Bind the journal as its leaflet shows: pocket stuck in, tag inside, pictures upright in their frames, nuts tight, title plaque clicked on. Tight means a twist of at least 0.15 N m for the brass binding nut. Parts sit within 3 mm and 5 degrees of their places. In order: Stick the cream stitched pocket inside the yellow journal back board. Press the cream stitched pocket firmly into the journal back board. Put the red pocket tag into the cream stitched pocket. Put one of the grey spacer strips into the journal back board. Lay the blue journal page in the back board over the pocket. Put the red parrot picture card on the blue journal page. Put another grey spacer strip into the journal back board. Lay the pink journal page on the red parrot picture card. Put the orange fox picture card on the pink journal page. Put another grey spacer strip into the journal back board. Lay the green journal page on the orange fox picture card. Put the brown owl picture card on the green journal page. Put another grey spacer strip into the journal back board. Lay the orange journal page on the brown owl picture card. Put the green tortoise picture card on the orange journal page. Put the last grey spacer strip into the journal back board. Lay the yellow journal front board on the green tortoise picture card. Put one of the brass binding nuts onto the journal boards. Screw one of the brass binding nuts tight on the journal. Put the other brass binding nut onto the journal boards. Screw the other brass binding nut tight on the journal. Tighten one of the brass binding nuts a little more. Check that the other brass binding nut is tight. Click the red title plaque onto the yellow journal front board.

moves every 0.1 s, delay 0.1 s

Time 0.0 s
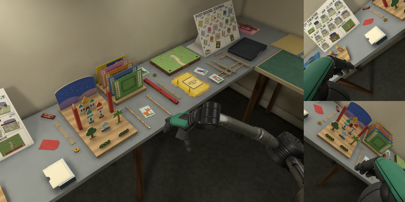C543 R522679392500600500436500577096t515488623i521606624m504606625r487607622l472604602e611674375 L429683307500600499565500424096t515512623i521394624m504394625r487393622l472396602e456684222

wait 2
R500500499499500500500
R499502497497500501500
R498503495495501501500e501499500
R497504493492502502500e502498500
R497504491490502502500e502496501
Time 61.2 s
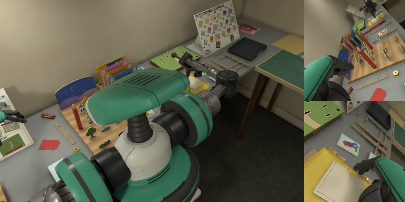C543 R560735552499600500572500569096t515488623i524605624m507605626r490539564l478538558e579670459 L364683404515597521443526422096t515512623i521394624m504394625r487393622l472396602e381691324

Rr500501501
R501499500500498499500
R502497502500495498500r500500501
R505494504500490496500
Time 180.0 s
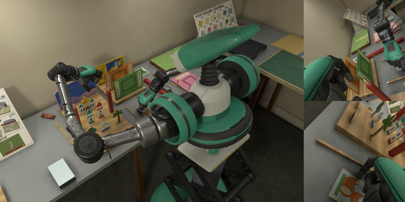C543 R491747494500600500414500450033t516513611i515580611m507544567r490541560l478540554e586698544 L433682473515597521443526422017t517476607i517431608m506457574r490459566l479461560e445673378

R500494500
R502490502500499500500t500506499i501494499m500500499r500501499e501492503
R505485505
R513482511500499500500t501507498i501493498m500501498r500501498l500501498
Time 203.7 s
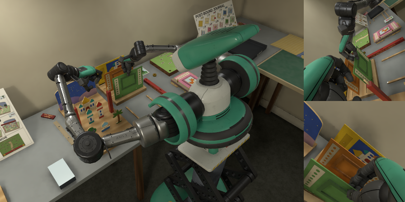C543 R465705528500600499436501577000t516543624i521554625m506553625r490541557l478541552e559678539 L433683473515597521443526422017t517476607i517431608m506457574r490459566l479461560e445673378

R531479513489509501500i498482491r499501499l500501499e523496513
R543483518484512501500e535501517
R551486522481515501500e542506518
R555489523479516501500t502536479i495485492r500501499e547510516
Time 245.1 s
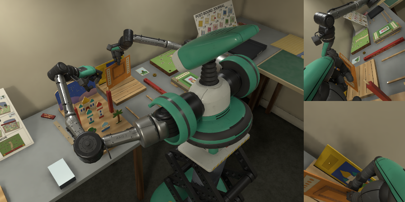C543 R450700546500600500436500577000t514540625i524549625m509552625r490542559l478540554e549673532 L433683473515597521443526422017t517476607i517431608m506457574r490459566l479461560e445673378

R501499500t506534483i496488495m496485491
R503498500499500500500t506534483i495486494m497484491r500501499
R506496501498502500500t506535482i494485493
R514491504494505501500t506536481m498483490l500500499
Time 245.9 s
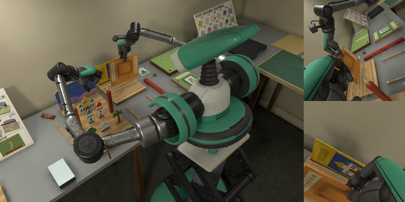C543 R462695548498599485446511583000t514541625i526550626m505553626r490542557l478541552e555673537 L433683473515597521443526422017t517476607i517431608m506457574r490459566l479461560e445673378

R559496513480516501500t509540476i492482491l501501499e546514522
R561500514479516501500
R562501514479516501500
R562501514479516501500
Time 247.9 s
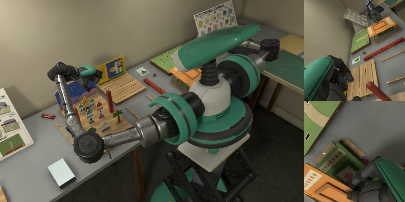C543 R569726567426515434508599513000t515541624i525551626m506553625r490543556l478542551e650670528 L433682473515597521443526422017t517476607i517431608m506457574r490459566l479461560e445673378

R510507501496503500500
R503502500
Rt510540477i492479489
hold
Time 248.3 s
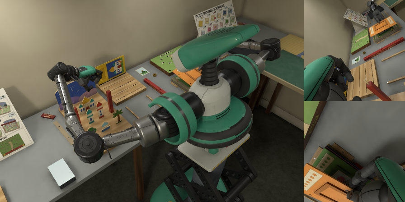C543 R573729567424511436508599507000t515541624i525551626m506553625r490543556l478542551e650669528 L433683473515597521443526422017t517476607i517431608m506457574r490459566l479461560e445673378

hold
R498501498499500498500
R497502496498499496500
R496503495498499496500
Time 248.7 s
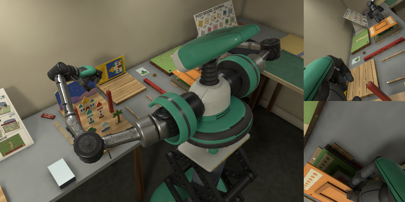C543 R573730567424512436510599507000t515541625i524551626m506552625r490543556l478542551e650670528 L433682473515597521443526422017t517476607i517431608m506457574r490459566l479461560e445673378

R496503495499499496500
R497504496
R498503498
hold
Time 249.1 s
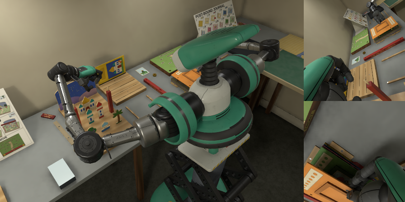C543 R571731565425515435515599505000t515541625i524551626m506552625r490543556l478542551e650671528 L433683473515597521443526422017t517476607i517431608m506457574r490459566l479461560e445673378

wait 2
R500500499
R501501499
R501503499
R501504500
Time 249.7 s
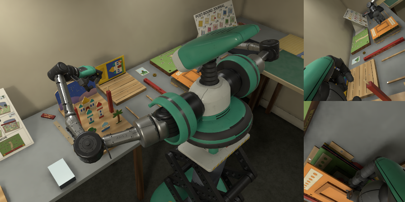C543 R571732565425514435514599505000t515541625i524551626m506552625r490543556l478542551e650671528 L433683473515597521443526422017t517476607i517431608m506457574r490459566l479461560e445673378

R500505500500501499500
R500505500501501498500
R500505499502500498500
R500504499503500498500
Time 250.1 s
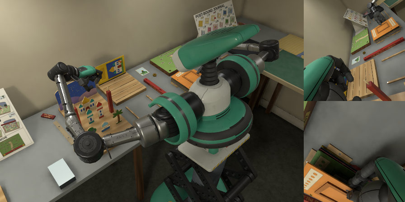C543 R571734565425516436516598506000t515541625i524551626m506552625r490543556l478542551e650672528 L433683473515597521443526422017t517476607i517431608m506457574r490459566l479461560e445673378

R500502499502500498500
hold
hold
R499499500503500497500t508531484i495484492m499485491
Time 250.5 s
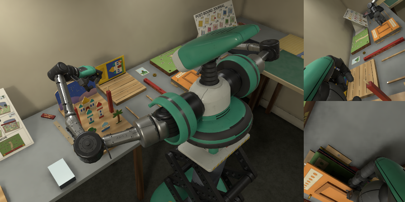C543 R571735565426519436518598508000t515541625i524551626m506552625r490543556l478542551e650671528 L433682473515597521443526422017t517476607i517431608m506457574r490459566l479461560e445673378

R499499499507500494500t503511496i498494498m500495497
R498498498511500490500t500499500i500501500m501500500
R498497497513500487500i501501500m501501500
R497497497514500486500t500498500i500501500m500501500
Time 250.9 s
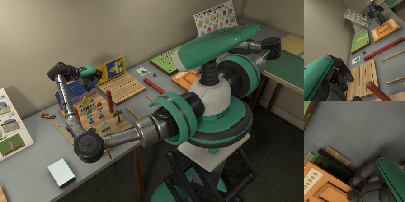C543 R571736565428533439528594519000t514540625i524553626m507554626r490543556l478542551e651668527 L433682473515597521443526422017t517476607i517431608m506457574r490459566l479461560e445673378

R496498496515500487500t500498500i500501500m499502500
R497498497513500488500t501494500i500506499m500504499r500499501l500499501
R499499498510500490500t501490500i500509499m500507499r500499502
R502501501506500493500t501490500i499507498m500507498r500498506l501498505
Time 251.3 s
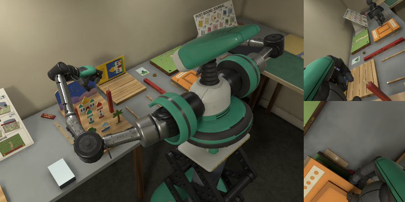C543 R571735564436556447544583535006t515537624i525558626m506559626r490543556l478542551e652663526 L433682473515597521443526422017t517476607i517431608m506457574r490459566l479461560e445673378

R505502504503500496500t500496500i499503499m500504499r500499504l500499503
R507503505t500501500i499499500m500499500r500497504l501499506
R507503505i500498500r500498504
R508499506i500498500l501499504e502501498
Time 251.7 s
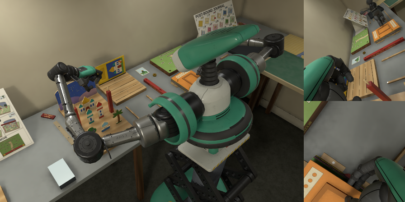C543 R573737566439561450548579538016t515532624i524563625m506563625r490540562l479540557e651662526 L433683473515597521443526422017t517476607i517431608m506457574r490459566l479461560e445673378

R509492507
R510479509501500499500r500501501
R511470510502500498500m500499500r500501501
R510467509503500497500r500501501
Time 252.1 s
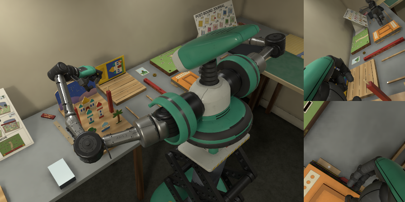C543 R576733568439562450548579539014t515533624i524561625m506562625r490539565l479539559e652661525 L433683473515597521443526422017t517476607i517431608m506457574r490459566l479461560e445673378

R508472506504499496500
R504482503
hold
hold
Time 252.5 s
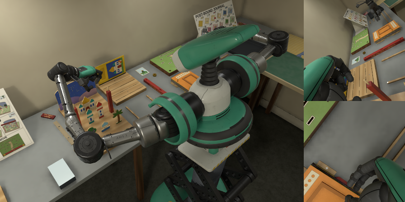C543 R579722571442567453551575543013t515533624i524561625m506561625r490540566l479539560e653657523 L433682473515597521443526422017t517476607i517431608m506457574r490459566l479461560e445673378

hold
Rt500499500i500502501
Rt499490502i499513503m499493494
Rt499474503i498529503m499482476
Rt500463500i496536499m500483460
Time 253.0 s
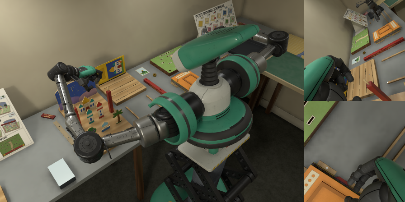C543 R579722571442566452551575543021t515527626i523570628m506556621r490540566l479539560e653657523 L433682473515597521443526422017t517476607i517431608m506457574r490459566l479461560e445673378

Rt501466496i493530495m501491462
Rm501501475
Ri496507497m500502489
hold
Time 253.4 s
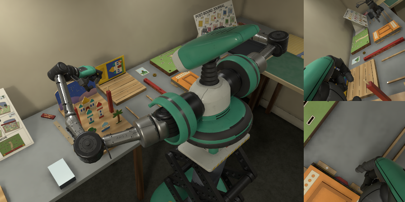C543 R579722571442566452551575542069t515490623i517604624m506543577r490540566l479539560e653657523 L433682473515597521443526422017t517476607i517431608m506457574r490459566l479461560e445673378

hold
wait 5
R499500500500499500500t500504501i500499500 L500498500
R497499500501497500500t500513502i500494501 L500495500
R492499500503493501500t500516501i500490500 L500489501
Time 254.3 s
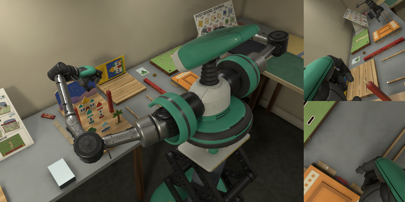C543 R579722571443566452551575543069t515488623i516601625m506544575r490540566l479539560e653658523 L433682473515597521443526422017t517476607i517431608m506457574r490459566l479461560e445673378

R486499501505487503500t499515495i499494499 L501482501
R480499501507481505500t499510491i499496498 L501473502
R475498501509477506500t500504493i500494490 L501467502
R472498501510475507500t500502496i500496494 L500469502
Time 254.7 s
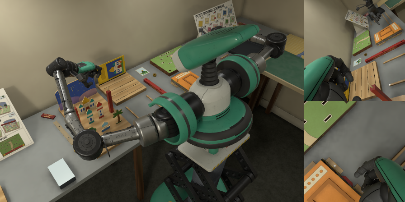C543 R574722571449568447540573555044t515508620i515590626m506544575r490540566l479539560e652662525 L433676473515597521443526422017t517476607i517431608m506457574r490459566l479461560e444673381

R471498501510474507500i500497493 L500476501
R471498501510474507500i500500498 L500485501
R471497500511474506500t498500500i500500498 L500492501
R471497500511474507500t500500499i500500499 L501497500
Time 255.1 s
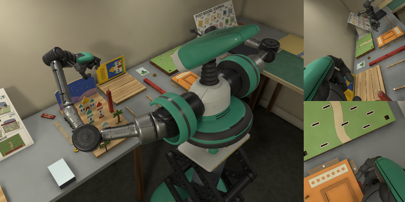C543 R563722572463572441510566574039t515510616i515584617m506544575r490540566l479539560e648673530 L433666474515597521443526422017t517476607i517431608m506457574r490459566l479461560e442671386

R471497500511473507500
R472498500510473507500
R471498499510474507500
R471498499510474507500
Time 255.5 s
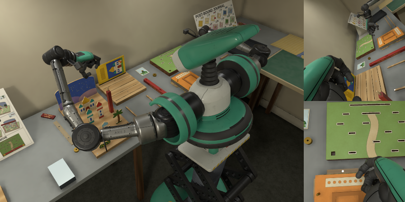C543 R552721572479578441474554580039t515510615i515584617m506544575r490540566l479539560e640684535 L433665474515597521443526422017t517476607i517431608m506457574r490459566l479461560e442671387

R471497499511473507500
R472497499511473506500
R472498499511474506500
R472498499510474507500
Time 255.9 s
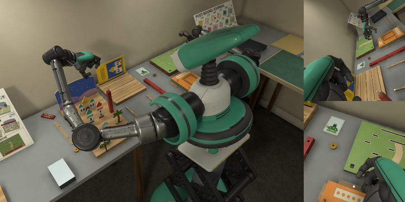C543 R541720572494585448441539571039t515510615i515584616m506544575r490540566l479539560e630692539 L433665474515597521443526422017t517476607i517431608m506457574r490459566l479461560e442671387

R472498498510473507500
R472498498510473507500
R472497498511473507500
R472497498511473507500
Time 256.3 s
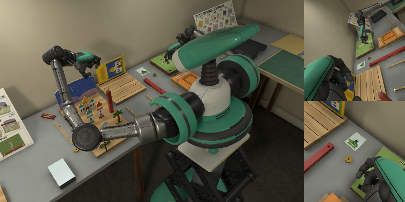C543 R530720572503592460415524547039t515510615i515584616m506544575r490540566l479539560e620696542 L433665474515597521443526422017t517476607i517431608m506457574r490459566l479461560e442671387

R473498498510473507500
R474498498510474507500
R474498498510474507500
R473498498511474507500
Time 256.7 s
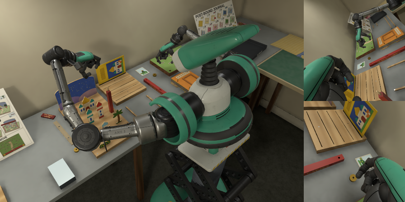C543 R519719572507597476402511515039t515510615i515584616m506544575r490540566l479539560e609698544 L433665474515597521443526422017t517476607i517431608m506457574r490459566l479461560e442671387

R473498498510473507500
R474498498510473507500
R475498498510474506500
R475498498511474506500
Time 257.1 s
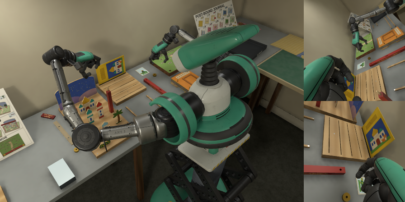C543 R508719572504600492402502478039t515510615i515584616m506544575r490540566l479539560e597698545 L433665474515597521443526422017t517476607i517431608m506457574r490459566l479461560e442671387

R476498498510475506500
R480498499508478506500
R484499499507483505500
R490499499505490503500
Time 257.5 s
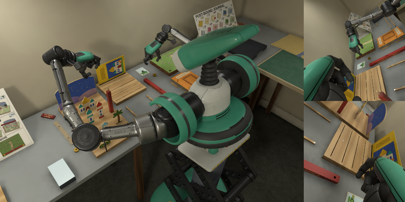C543 R498718572496600505416500446039t515510615i515584616m506544575r490540566l479539560e586696545 L433665474515597521443526422017t517476607i517431608m506457574r490459566l479461560e442671387

R495499500502495502500
R499499500501498501500
R500500500
hold
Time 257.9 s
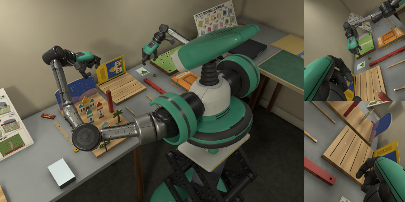C543 R495718572492599509422499438039t515510615i515584616m506544575r490540566l479539560e583695544 L433665474515597521443526422017t517476607i517431608m506457574r490459566l479461560e442671387

hold
hold
R500503500 L500503500e499505502
R500511500499500499500e496515500 L499511501e496521509
R500522501e493531500 L499521502499500499500e494537515
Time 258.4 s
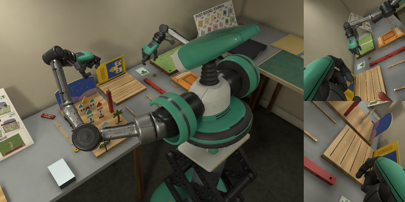C543 R495718572492599510422500438039t515510615i515584616m506544575r490540566l479539560e583696544 L433665474515597521443526422017t517476607i517431608m506457574r490459566l479461560e442671387

R499529501e493541500 L498528503e493547517
R499530501e495541501 L498529502e494548517
R500523500e496536503 L500524500e494543515
R501518499e496534504 L502519498e494540516
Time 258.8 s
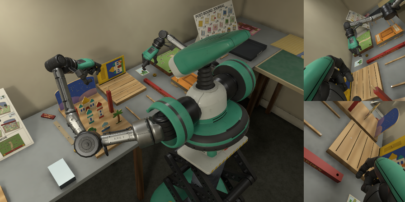C543 R495729572493599508422500438039t515510615i515584616m506544575r490540566l479539560e581710544 L433676475516597520444525421017t517476607i517431608m506457574r490459566l479461560e440688393

R501512499e495532505 L502513497e493538520
R501505500e495523504 L502506497e494529521
R500498500501500501500e497510502 L501499499501501500500e497515514
Le500503505
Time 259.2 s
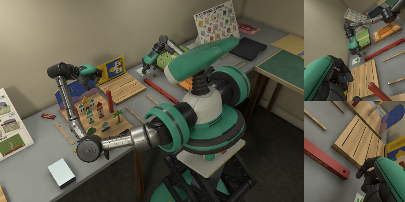C543 R495735572493599509422500438039t515510615i515584616m506544575r490540566l479539560e579723546 L433682474515597520444525421017t517476607i517431608m506457574r490459566l479461560e437703400

R501499498500500500500
R501501499 L501501499
hold
R499501501
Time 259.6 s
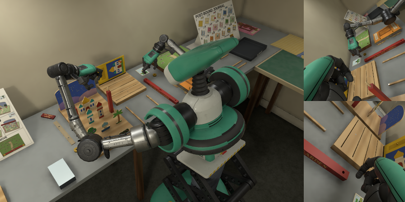C543 R495734571492599509422500438039t515510615i515584616m506544575r490540566l479539560e579723546 L434681474515596521443526422017t517476607i517431608m506457574r490459566l479461560e437704401

R499500502
R496500504
R491501510
R485501516
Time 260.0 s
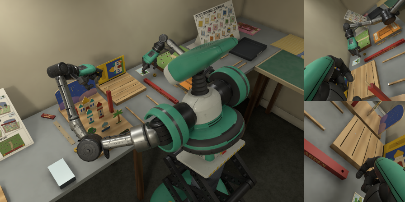C543 R494734573493599509422500438039t515510615i515584616m506544575r490540566l479539560e578722546 L433681474515597521443526422017t517476607i517431608m506457574r490459566l479461560e437704401

R479501524
R476501527
R478500525
R483500519
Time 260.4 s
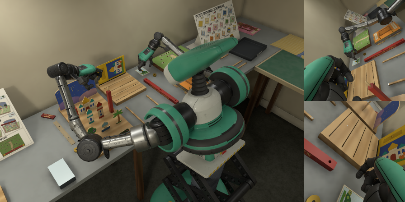C543 R487735581493599508422500438039t515510615i515584616m506544575r490540566l479539560e568714547 L433681474515597521443526422017t517476607i517431608m506457574r490459566l479461560e437704401

R491500511
R496500505
hold
hold
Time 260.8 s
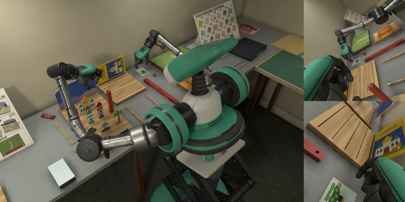C543 R482735587493599509422500438039t515510615i515584616m506544575r490540566l479539560e561707546 L433681474515597521443526422017t517476607i517431608m506457574r490459566l479461560e437704401

R500500500
hold
hold
R500503501500499500500
R501509503
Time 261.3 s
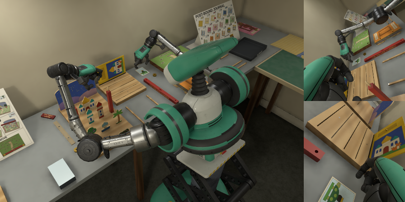C543 R482735587493599509422500438039t515510615i515584616m506544575r490540566l479539560e561707546 L433681474515597521443526422017t517476607i517431608m506457574r490459566l479461560e437704401

R501517504
R501523504
R501522503
R501518501
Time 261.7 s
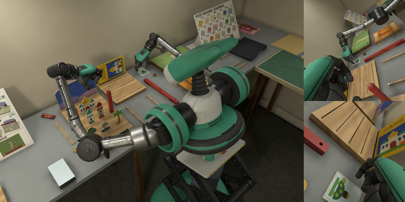C543 R482742588493599509422500437039t515510615i515584616m506544575r490540566l479539560e560708545 L433681474515597521443526422017t517476607i517431608m506457574r490459566l479461560e437704401

R500512500
R500507500
hold
hold
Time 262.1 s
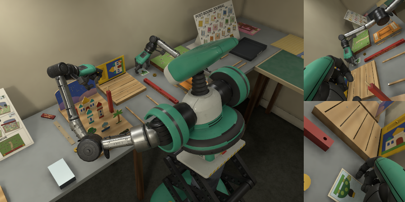C543 R482746588492599509422499437039t515510615i515583616m506544575r490540566l479539560e560710545 L433681474515597521443526422017t517476607i517431608m506457574r490459566l479461560e437704401

R500507501t500500499i500500498
R500511501t501507492i501494492
R500511500t501509495i501493496
R500509500t500504500i500496500m500500499l500500499
Rt500503502i500496502m500500497r500500498l500500498
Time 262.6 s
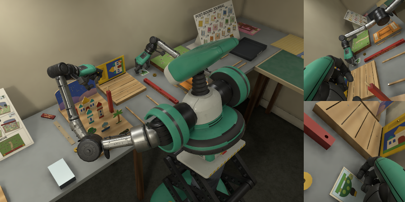C543 R482748589492599509422500437033t515514609i516581610m506544575r490540566l479539560e560710544 L434681474515597521443526422017t517476607i517431608m506457574r490459566l479461560e437704401

R501507500r500500497l500500497
Rm500500497r500500497
Rm500500497r500500497l501501498
hold
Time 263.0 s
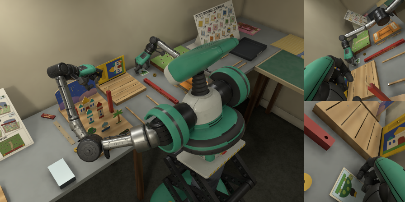C543 R482747588492599509422499437034t515513611i515580611m506544571r490540563l479539557e560710544 L433681474515597521443526422017t517476607i517431608m506457574r490459566l479461560e437704401

Rm501500497r500501498l500501498
hold
R501507501
R501506501
R501504501
R501503501
R500502501
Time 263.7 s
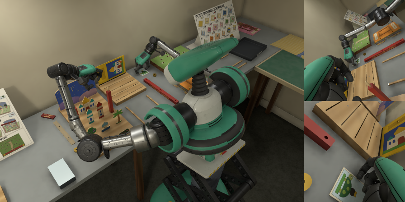C543 R482747588492599509422500437033t515513611i515580612m507544568r490541560l478540555e560710545 L433681474515597521443526422017t517476607i517431608m506457574r490459566l479461560e437704401

R500501501
R500500500
R501498500t500504499i501496499
R501496500
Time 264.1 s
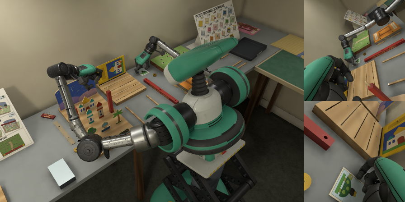C543 R482747588492599509422500437033t515514612i515580612m507544568r490541560l478540555e560710545 L433681474515597521443526422017t517476607i517431608m506457574r490459566l479461560e437704401

R500494500t500505499i501495499r500501499
R500491500
R500488500t500506499i500494499m500500498r500501498l500501498
R500489500t500507498i500493498m500500497r500501498
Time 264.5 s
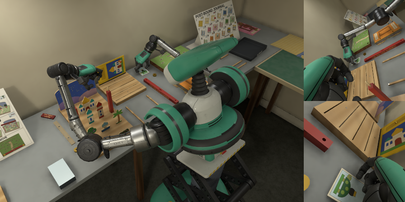C543 R482744589492599509422500437033t515514611i516580612m507544567r490542560l478540554e560709545 L433681474515597521443526422017t517476607i517431608m506457574r490459566l479461560e437704401

hold
Rt500508499i501492498m500501498r500501498l500501498
hold
hold
